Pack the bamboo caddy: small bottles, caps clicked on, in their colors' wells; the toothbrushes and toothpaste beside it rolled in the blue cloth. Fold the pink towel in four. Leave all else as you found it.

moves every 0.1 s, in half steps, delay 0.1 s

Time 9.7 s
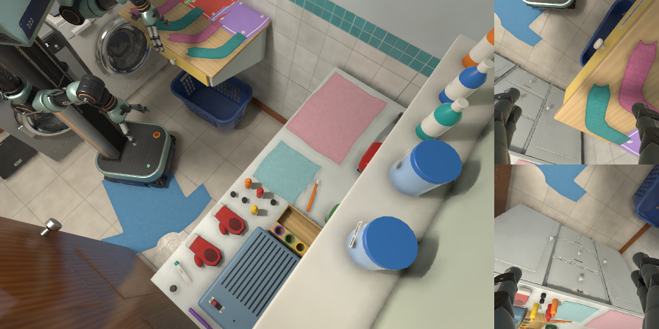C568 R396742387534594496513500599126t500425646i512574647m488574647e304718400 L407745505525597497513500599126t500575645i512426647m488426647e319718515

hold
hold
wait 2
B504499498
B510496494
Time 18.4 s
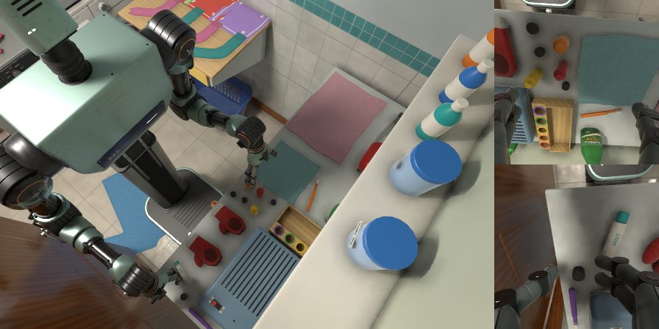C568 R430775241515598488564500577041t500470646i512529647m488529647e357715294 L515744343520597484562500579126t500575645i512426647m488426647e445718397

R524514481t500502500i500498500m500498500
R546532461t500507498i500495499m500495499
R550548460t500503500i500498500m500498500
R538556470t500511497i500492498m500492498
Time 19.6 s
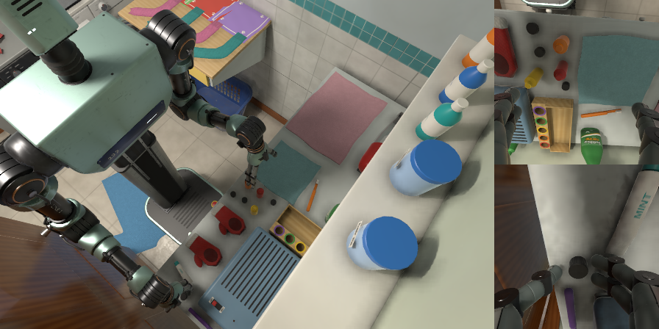C568 R440787233515598488564500577033t500474645i512525647m488525647e370717290 L515744343520597484562500579126t500575645i512426647m488426647e445718397

R498502501
R497502502
R498504504
R500504503
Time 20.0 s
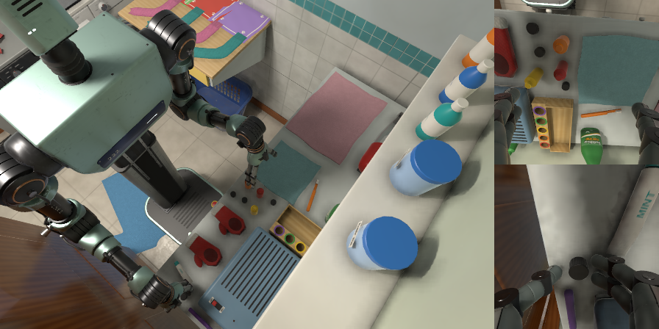C568 R440788233515598488564500577033t500474645i512525647m488525647e371717290 L515744343520597484562500579126t500575645i512426647m488426647e445718397

R498504501
R498504501
R498498501
hold
R499498498
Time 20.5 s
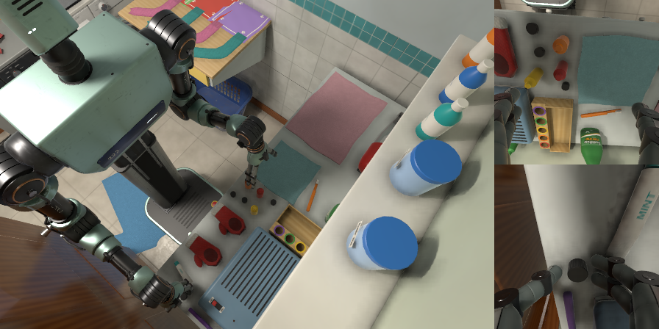C568 R440788233515598488564500577033t500474645i512525646m488525647e371717290 L515744343520597484562500579126t500575645i512426647m488426647e445718397

hold
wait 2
Rt500503500i500497500m500497500
Rt500505500i500495500m500495500
hold
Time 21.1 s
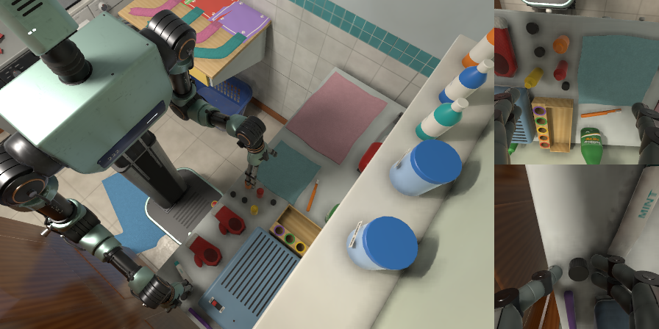C568 R440788233515598488564500577031t500475645i512524647m488524647e371717289 L515744343520597484562500579126t500575645i512426647m488426647e445718397

Rt500505500i500495500m500495500
Rt500505500i500495500m500495500
Rt500505500i500495500m500495500
Rt500505500i500495500m500495500
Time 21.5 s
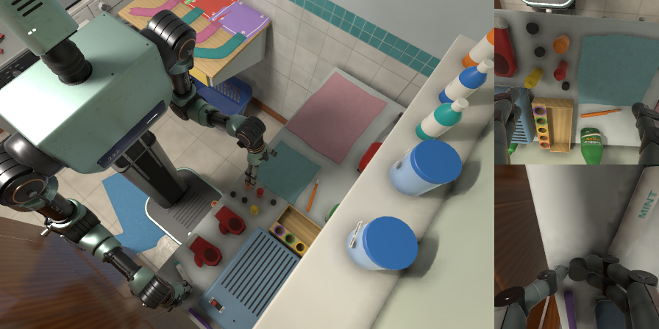C568 R440788233515598488564500577020t500481645i512518647m488518647e371717289 L515744343520597484562500579126t500575645i512426647m488426647e445718397

Rt500499500i500495500m500499500
Rt500503499i500498499m500497499
Rt500511496i500493497m500492497
Rt500519492i500489495m500487495
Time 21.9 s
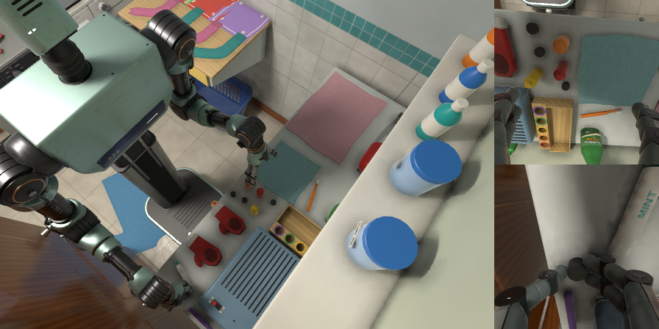C568 R440788233515598488564500577017t500482646i512516647m488516647e371717289 L515744343520597484562500579126t500575645i512426647m488426647e445718397

Rt500517493
R498498501t500516493i500488496m500487495
hold
hold
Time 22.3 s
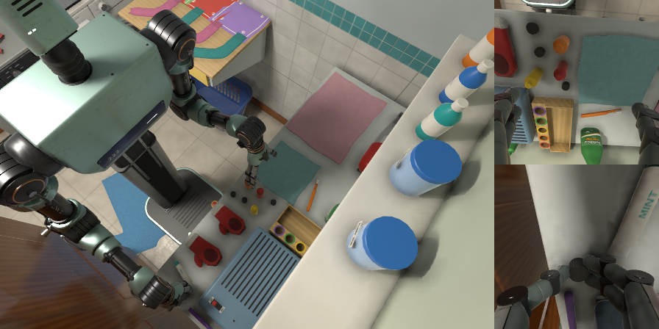C568 R440788233515598488564500577014t500485645i512515646m488516646e371717290 L515744343520597484562500579126t500575645i512426647m488426647e445718397

hold
R498478501 L509480493495500494500
R498454504t500513495i500490496m500488496 L523460484489500486500
R496438508t500512495m500489496 L533444477484500480500
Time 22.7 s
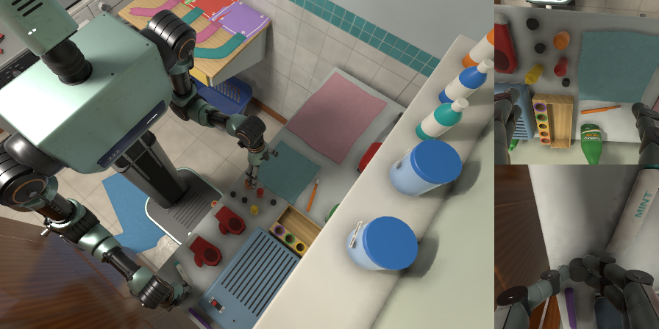C568 R440785233515598488564500577014t500485645i512515646m488516646e370717289 L517742341523596482562500579126t500575645i512426647m488426647e446718396

R496434514 L540434473481500476500
R495432527500504500500t500514494i500489496m500487495 L546426468479500473500
R494434541500506500500t500516493i500488495m500486495 L550422466478500472500
R496438557500506500500t500518492i500486495m500484494 L548422467478500472500
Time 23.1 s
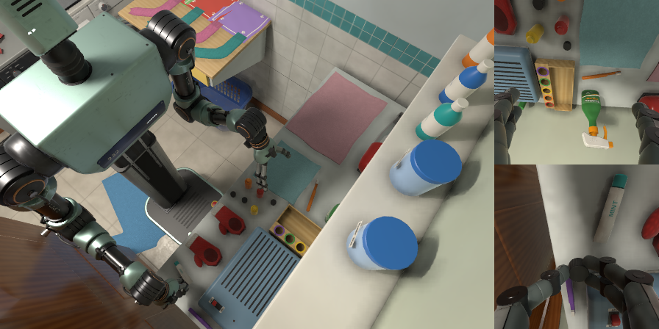C568 R439771237515598487565500576014t500484645i512515646m488516646e367717291 L527727334539587469562500579126t500575645i512426647m488426647e450718395

R496444569500506500500 L548422467478500472500
R497454574500506500500m500485494 L542430469480500475500
R496464572500506500500 L537440473483500478500
R494476561 L529452479486500483500
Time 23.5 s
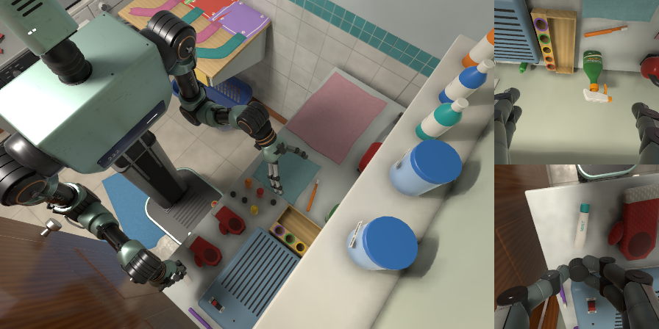C568 R439760251514598486568500573013t500485645i512515646m488516646e368717305 L537711327555572457562500579126t500575645i512426647m488426647e456718391

R496484547501502502500 L520464487489500486500
R497492525 L509480493
R499496508
hold
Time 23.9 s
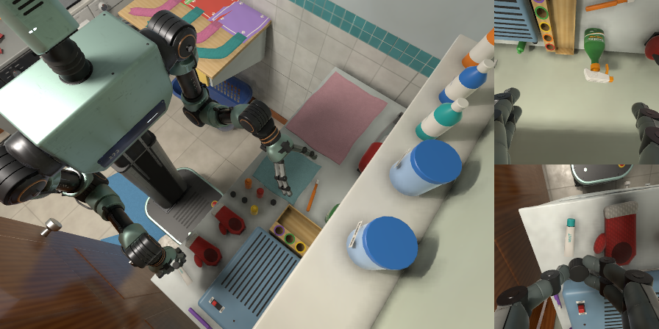C568 R438757259514598487570500572013t500485645i512515646m488516646e373716320 L542705324560564453562500579126t500575645i512426647m488426647e459718390

hold
hold
hold
R497498502
R497500502
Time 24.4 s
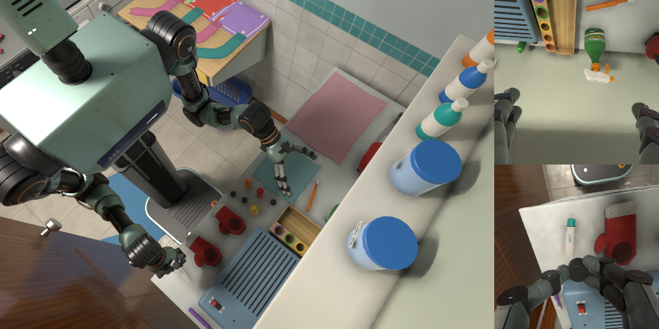C568 R438757259514598487570500572013t500485645i512515646m488516646e373716320 L541705324560564453562500579126t500575645i512426647m488426647e459718390

hold
hold
R498498501
hold
B499504500
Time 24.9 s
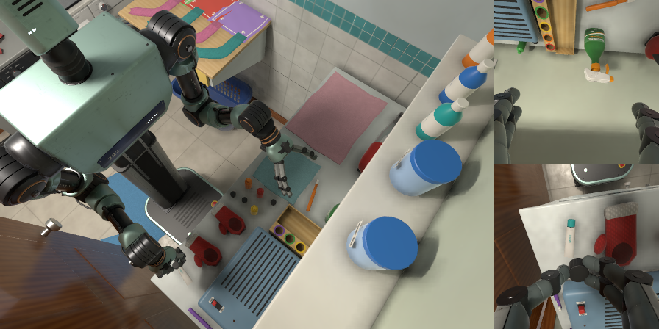C568 R438758259514598487570500572013t500485645i512515646m488516646e373715320 L541705324560564453562500579126t500575645i512426647m488426647e459718390

B496516500
B493532499
B490544499
B489549499
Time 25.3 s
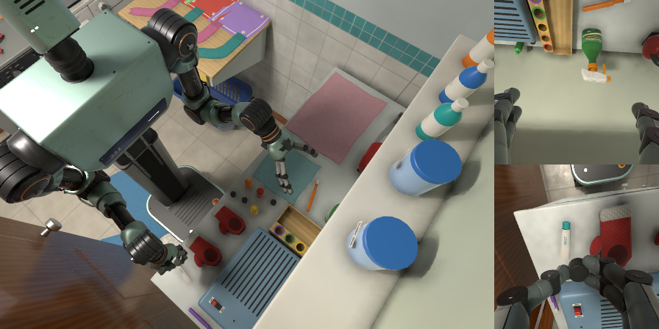C568 R440758263514598488570499572013t500485645i512515646m488516646e376715326 L543705327560565453562499579126t500575645i512426647m488426647e461718396

B489546500
B492534500
B496517500
B501509506
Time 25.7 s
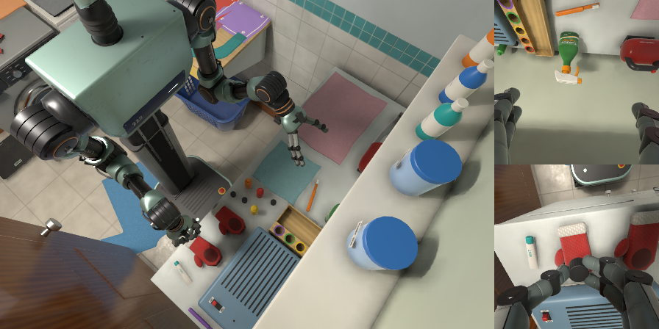C568 R450757285513598486570501572013t500485645i512515646m488516646e384715344 L554706350560564452562501579126t500575645i512426647m488426647e470718413

B504514520
B506529537
B507543551
B508553561
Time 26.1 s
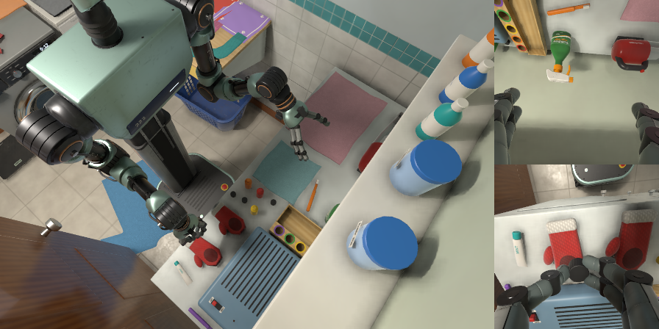C568 R458758287515598489565498576013t500485645i512515646m488516646e391716347 L557704356563564457557499582126t500575645i512426647m488426647e473718421

B509558567
B508555565
B507547556
B505535542
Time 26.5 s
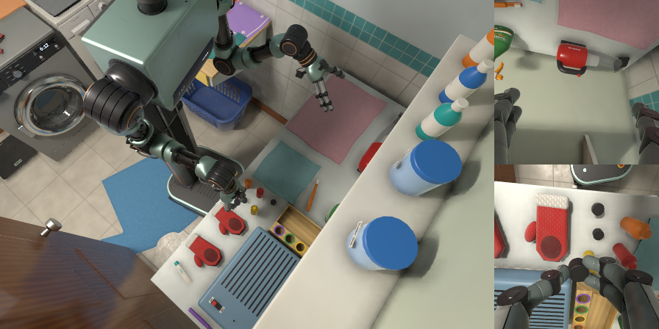C568 R495757319516598490550501586013t500485645i512515646m488516646e415715361 L580706406569565468541501591126t500575645i512426647m488426647e481718449

B504520526
hold
hold
hold
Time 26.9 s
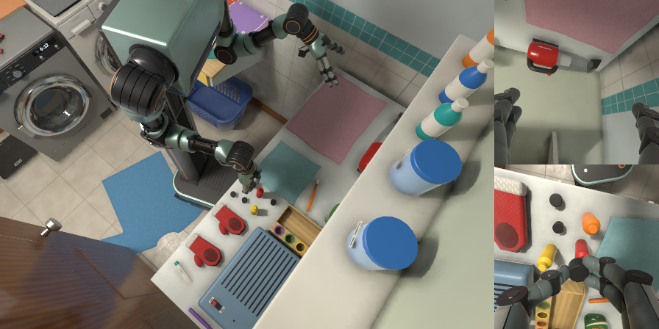C568 R506757332517598491543501591013t500485645i512515646m488516646e424716367 L583705426572564474533501594126t500575645i512426647m488426647e482718460

hold
hold
hold
hold
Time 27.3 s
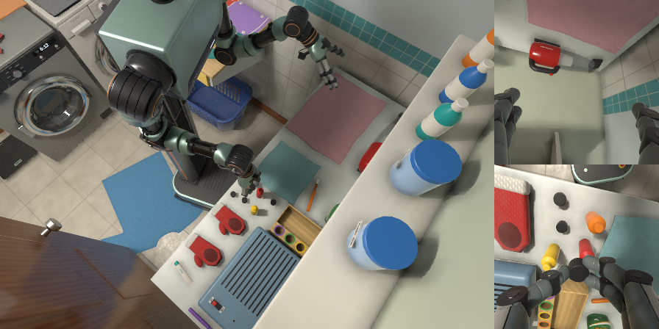C568 R505758330517598492543500590013t500485645i512515646m488516646e424715367 L582705424572564475533500594126t500575645i512426647m488426647e483718461

hold
hold
hold
R508506499505502502500
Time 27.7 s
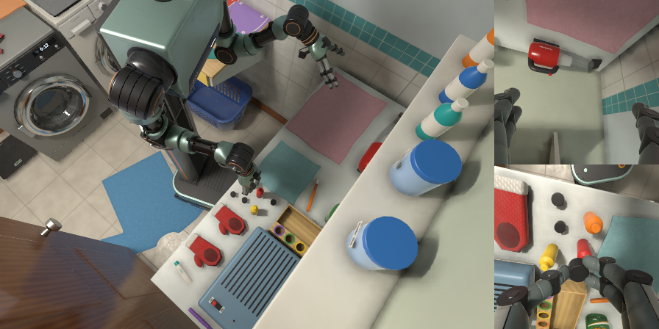C568 R506758331517598492543500590013t500485645i512515646m488516646e424715367 L583705425572564475533500594126t500575645i512426647m488426647e483718461

R521514499510504503500
R530526496513504506500
R532536495513504506500
R525534498510502503500
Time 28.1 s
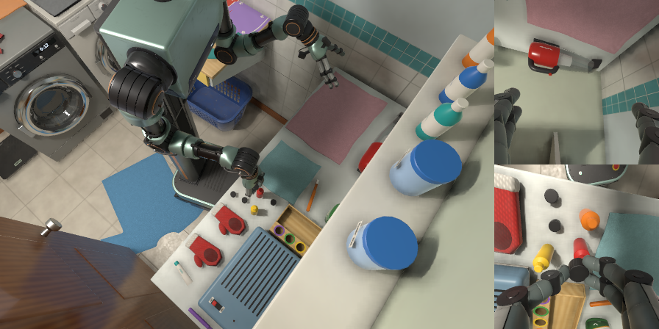C568 R510761330514599497545496589013t500485645i512515646m488516646e429717361 L583705425572564475533500594126t500575645i512426647m488426647e483718461

R513526500
R503512501
hold
hold
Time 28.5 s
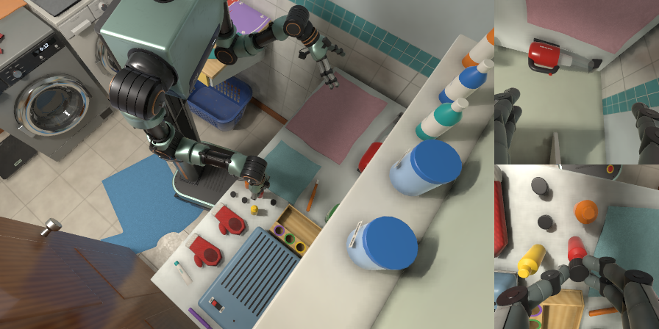C568 R514767330513599502546493589013t500485645i512515646m488516646e432718357 L583705424572564475533500594126t500575645i512426647m488426647e483718461

hold
hold
hold
hold
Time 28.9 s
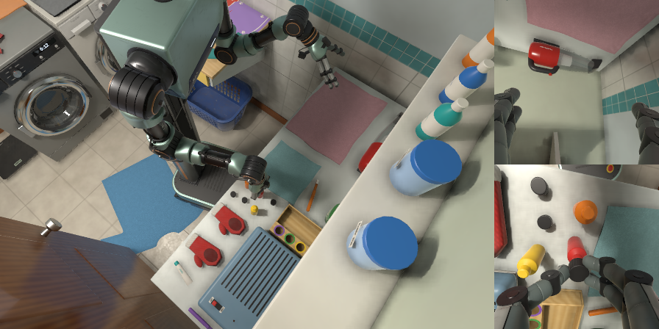C568 R514767330513599502545493589013t500485645i512515646m488516646e432718357 L583705425572564475533500594126t500575645i512426647m488426647e483718461

R498498501
hold
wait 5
R499500503498502501500
R501502502
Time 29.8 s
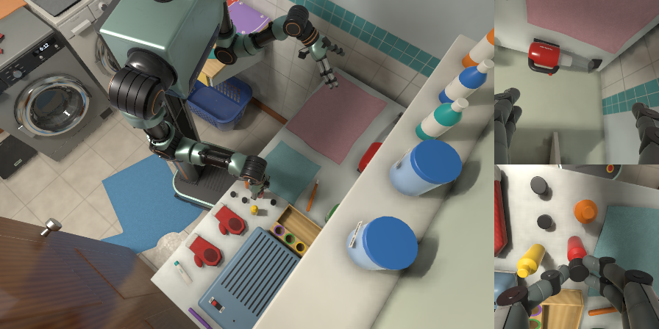C568 R514767330513599501546493589013t500485645i512515646m488516646e432718357 L583705425572564475533500594126t500575645i512426647m488426647e483718461

R501502502
R498502501
R498504501
R498504501
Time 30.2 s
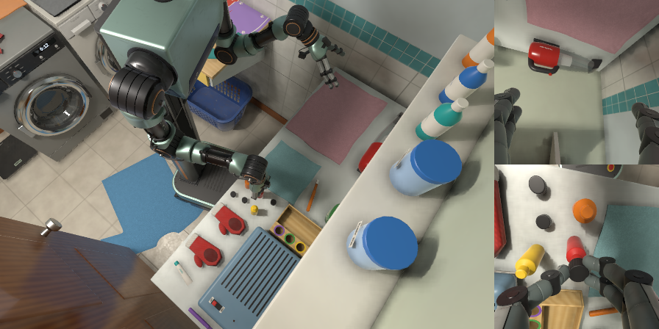C568 R514768330513599501546494588013t500485645i512515646m488516646e433718358 L583705425572564475533500594126t500575645i512426647m488426647e483718461

R498504501
R498506501
R496508501
R498498501
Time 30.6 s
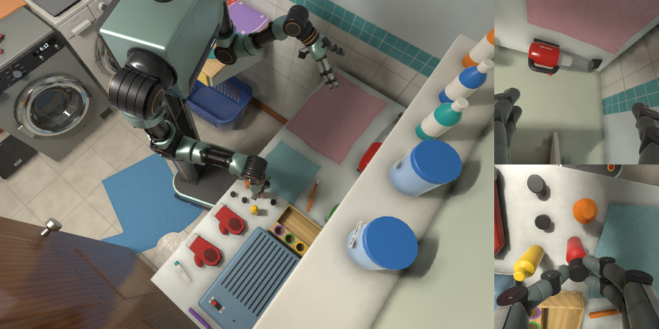C568 R514769330513599501546494588013t500485645i512515646m488516646e433718358 L583705425572564475533500594126t500575645i512426647m488426647e483718461

hold
hold
hold
hold
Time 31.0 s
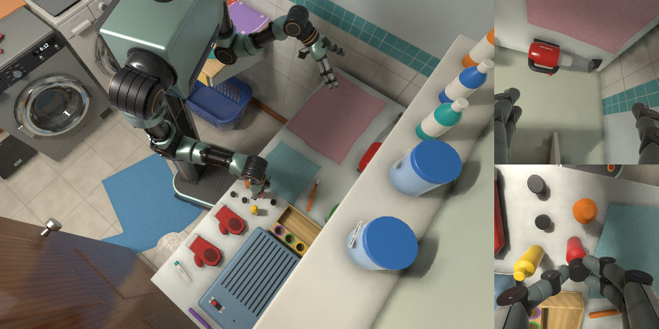C568 R514769330512599501546494588013t500485645i512515646m488516646e433718358 L583705425572564475533500594126t500575645i512426647m488426647e483718461

hold
hold
R496498501
hold
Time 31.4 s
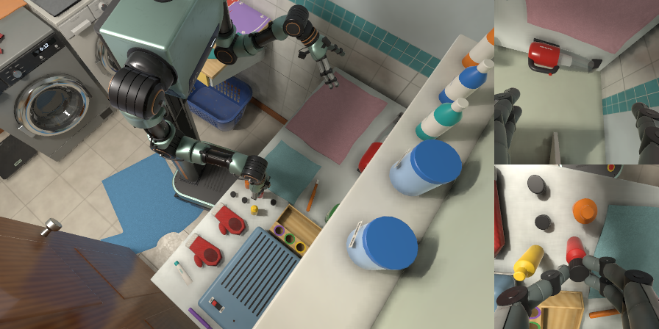C568 R514769330512599501546494588013t500485645i512515646m488516646e433718358 L583705425572564475533500594126t500575645i512426647m488426647e483718461

R496498501t500517493i500486494
R496498501
hold
R496500501
R496502501t500514494i500488495m500487495
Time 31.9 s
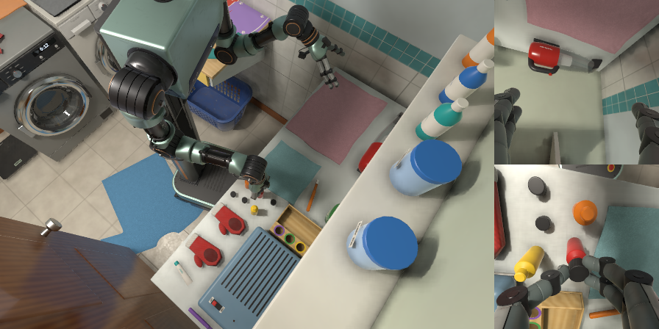C568 R514769330513599501546494588013t500484645i512515646m488515646e432718358 L583705425572564475533500594126t500575645i512426647m488426647e483718461

R498502501t500512496i500490496m500489496
R498504501
R498504501
R498506501i500491496
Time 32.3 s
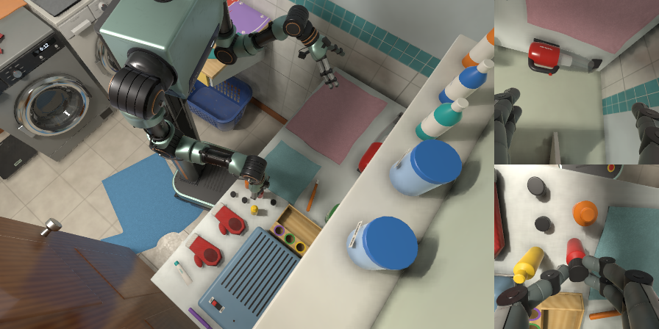C568 R514769331513599501546494588014t500484645i512515646m488515646e432718358 L583705425572564475533500594126t500575645i512426647m488426647e483718461

R498506501
R498504501
R498504501
R498506501
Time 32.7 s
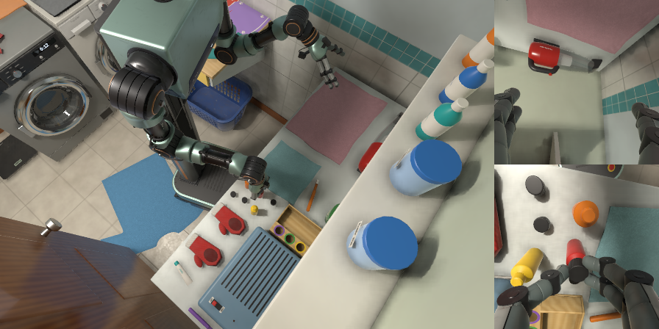C568 R514771331513599501546494588014t500484646i512515646m488515646e432718358 L583705425572564475533500594126t500575645i512426647m488426647e483718461

R498508501
R498498501t500515493i500489496m500487495
Rt500516493i500488496
hold
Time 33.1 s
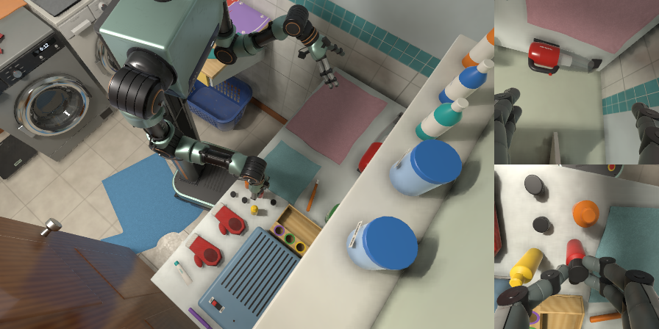C568 R514771331513599500546494588014t500484646i512515646m488515646e432718358 L582705425572564475533500594126t500575645i512426647m488426647e483718461

hold
hold
hold
hold
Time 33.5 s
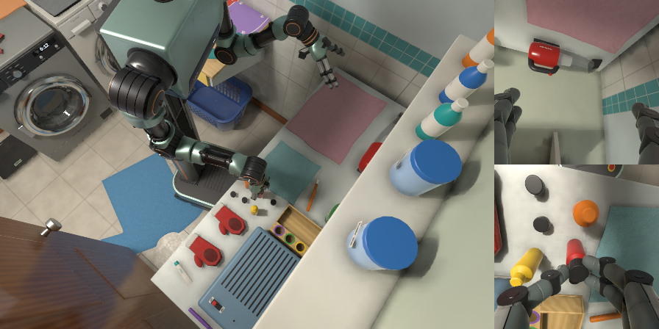C568 R514771331512599501546494588013t500484645i512515646m488515646e432718358 L583705425572564475533500594126t500575645i512426647m488426647e483718461

R498500501
R497502499
hold
R498504501t500517492i500486494m500485494
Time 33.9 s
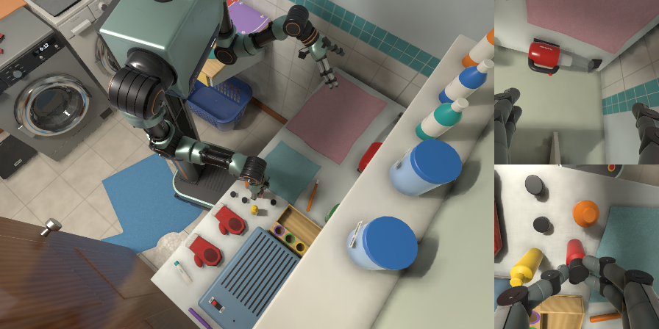C568 R514771331513599501546494588013t500484645i512515646m488515646e432718358 L583705425572564475533500594126t500575645i512426647m488426647e483718461

Rt500518492
R498504501
R498506501
hold
R496508499
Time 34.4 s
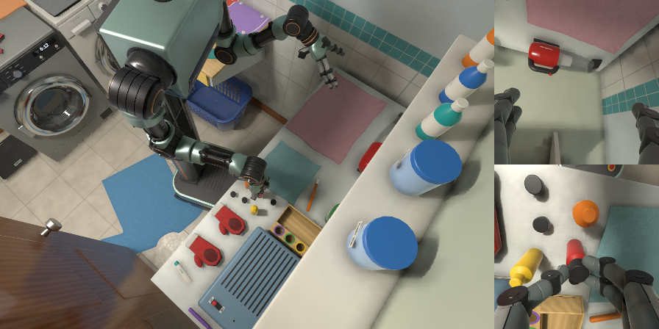C568 R514771331513599500546494588013t500485645i512515646m488515646e432718358 L583705425572564475533500594126t500575645i512426647m488426647e483718461

hold
R496508501
R498508501
R498510501
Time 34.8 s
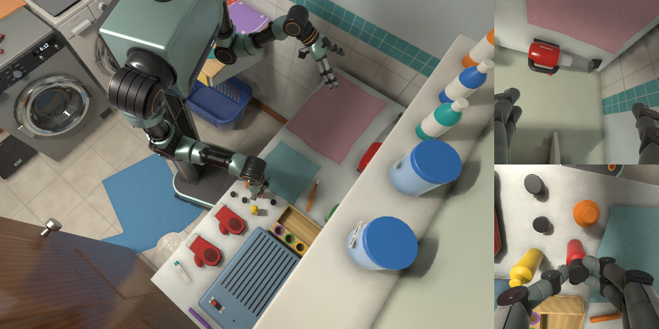C568 R514772331513599500546494588013t500485645i512515646m488515646e432718358 L583705425572564475533500594126t500575645i512426647m488426647e483718461

hold
R496512501
hold
hold
R496490501
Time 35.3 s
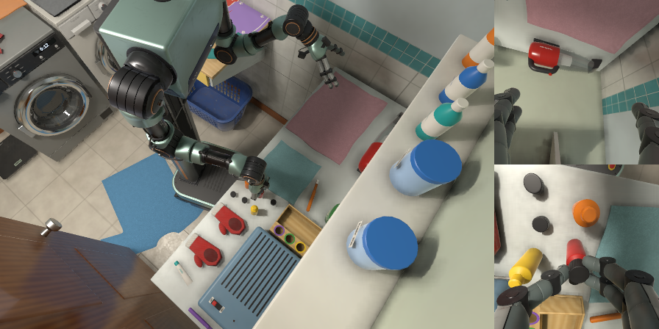C568 R514772331513599500546494588013t500485645i512515645m488515646e432718358 L582705425572564475533500594126t500575645i512426647m488426647e483718461

R497468499
R514448485500502500500
R528442471500506500500
R546448452500508500500
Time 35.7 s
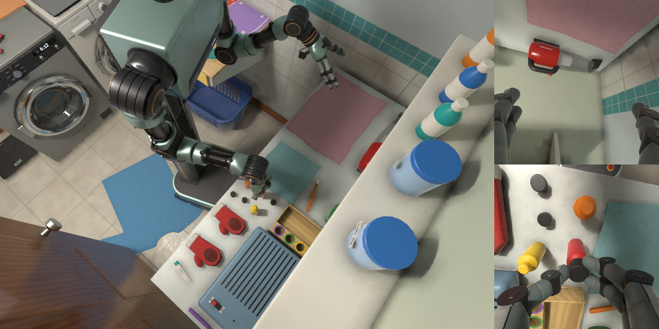C568 R516764329513599500547494588013t500485645i512515646m488515646e434718357 L583705425572564475533500594126t500575645i512426647m488426647e483718461

R562458436500510500500
R566474430500510500500
R561490434500510500500
R556498436500510500500
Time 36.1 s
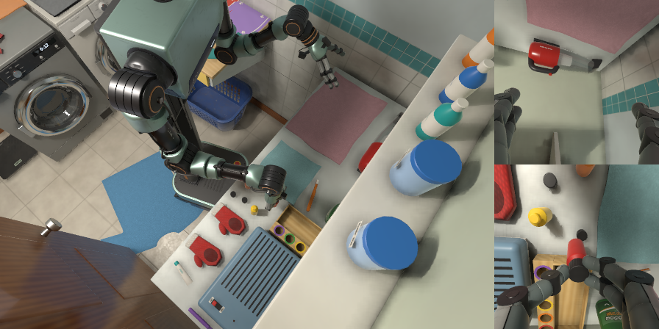C568 R529758315512599500553494584013t500485645i512515646m488515646e447717343 L583705424572564475533500594126t500575645i512426647m488426647e483718461

R555498434499510498500
R554498430499510498500
R553498428499510498500
R556498425499510498500
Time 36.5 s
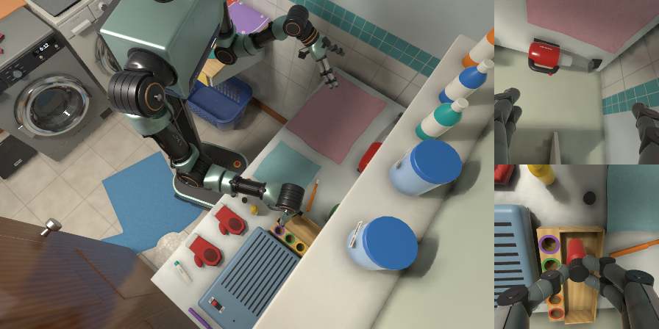C568 R541758301512599499560494580013t500485645i512515646m488515646e458713330 L582705425572564475533500594126t500575645i512426647m488426647e483718461

R554500426500510500500
R549500429500510500500i500487495
R541498441499508498500
R532498453497506499500
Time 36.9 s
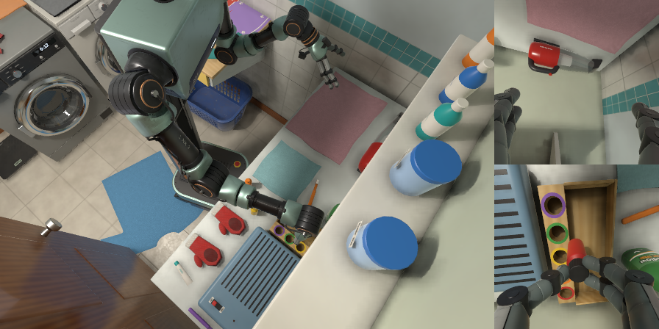C568 R552758285512599499565493575013t500485645i512515646m488515646e472704320 L583705424572564475533500594126t500575645i512426647m488426647e483718461

R522498467497504499500
R511496483
R502496495
hold
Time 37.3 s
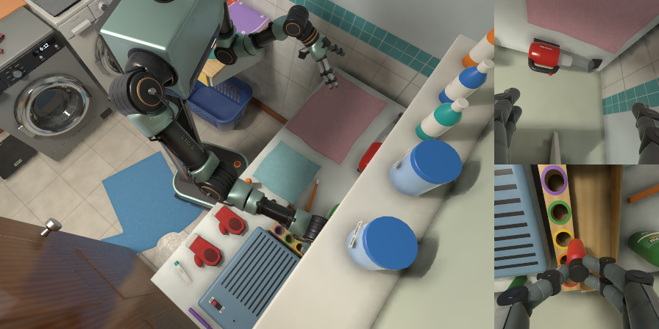C568 R557758278512599498567494574013t500485645i512515646m488515646e479698316 L583705424572564475533500594126t500575645i512426647m488426647e483718461

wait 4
R497498503
hold
hold
hold
